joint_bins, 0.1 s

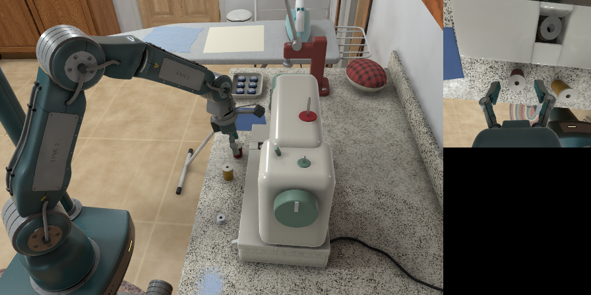R joints -48 25 104 -11 42 45, 392 375 47, 20 4 -98, 17 -98 -1, 56. Camera 543 -401 736, -18 73 -66, 98 17 -8

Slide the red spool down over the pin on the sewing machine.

129 132 127 127 126 130 203
